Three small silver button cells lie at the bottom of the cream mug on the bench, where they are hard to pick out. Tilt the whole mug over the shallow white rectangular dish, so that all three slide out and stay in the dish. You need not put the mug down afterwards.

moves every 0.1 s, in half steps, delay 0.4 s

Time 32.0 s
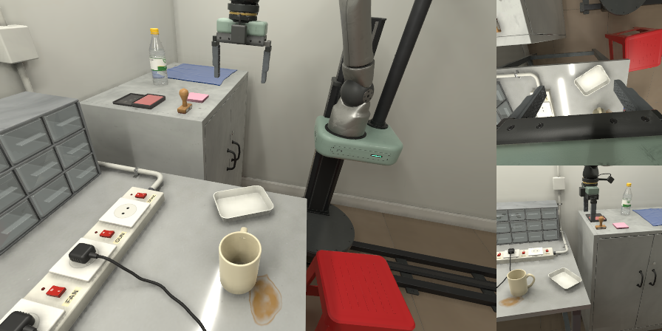C533 R497542415500600500598500482110e570479468

hold
R502502496500506500500
R502502490502514499500
R500506482503524500500
R501510473504536499500
R502512467506546498500
R503514463506552498500
R505518462506556495500
R505518462508556494500
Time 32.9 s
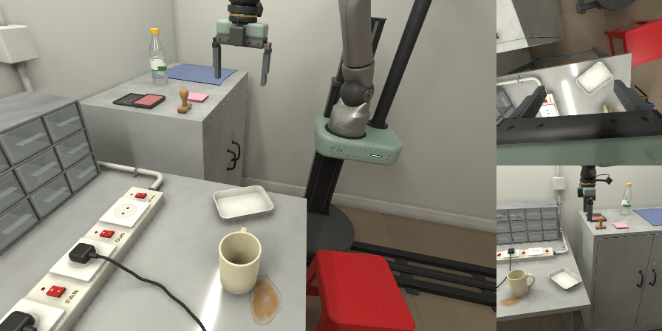C533 R497543412500600501595500468110e570479466

R503520463508554491500
R506520464508554491500
R505522465508554488500
R506522464507552486500
R506522464506554485500
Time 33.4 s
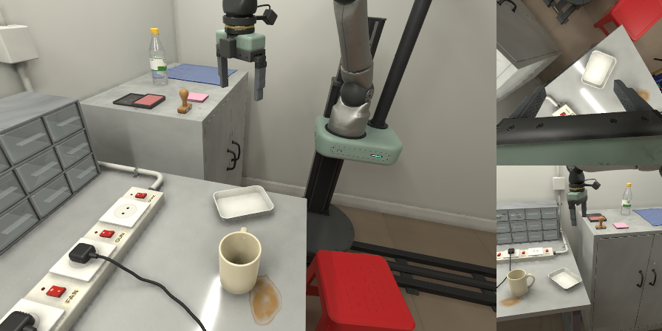C533 R498547403506600506571500429110e564485457

R508522462504554483500
R506526461502552483500
R506526461500552482500
R506526461499552480500
R505528459495552478500
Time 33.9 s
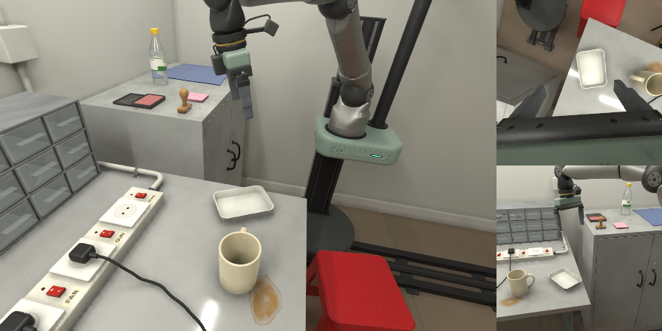C533 R500553392523597505521500402110e557494447

R505528456492550478500
R505528456492550478500
R504530458489550478500
R503530456486550477500
R503532453485550479500
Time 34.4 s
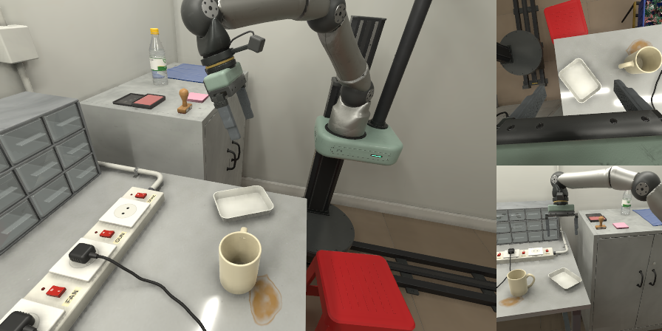C533 R501561381540591488471500404110e550502443

R502534452482550481500
R500534453479548484500
R499538452476548484500
R499542449474548485500
R497544450474548488500
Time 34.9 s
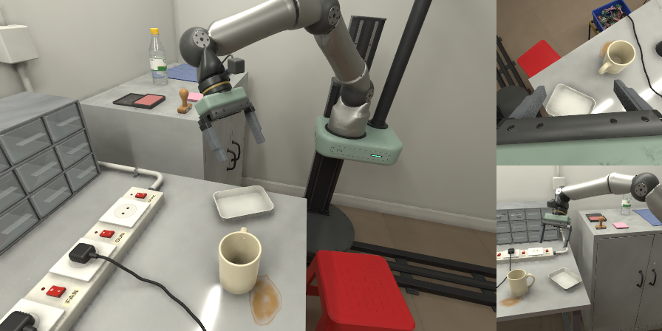C533 R502569369546580461434501425110e547504444

R498548447473546489500
R497552450474542493500
R498548460479534497500
R498538470486522499500e475520508
R500524482490512501500
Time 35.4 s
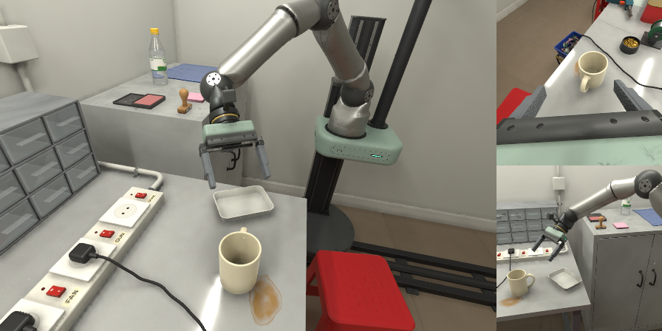C533 R501581354527559424406501466110e547502448

hold
R502500499
hold
hold
R502506493
